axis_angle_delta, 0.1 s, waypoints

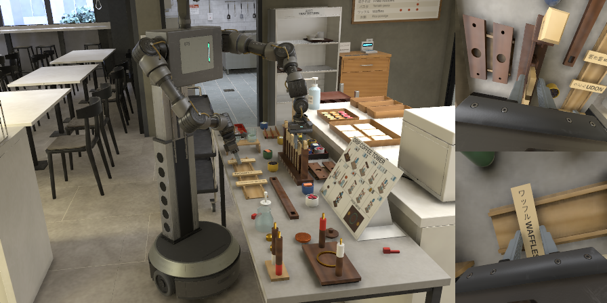R 269 133 24, 21 26 -94, 79 -61 0, 35. L 610 210 163, 0 0 -100, -62 -78 0, 26. Base. Camera 1722 -1397 855, -66 66 -35, 71 70 -3

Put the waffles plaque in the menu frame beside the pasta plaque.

right position: 0.0 0.0 2.0; rotation: 0.90 -0.29 0.33 0.9; gripper: 2.5
left position: 0.0 0.0 2.0; rotation: 0.91 -0.34 0.22 0.5
base: 0.0 0.0 0.0
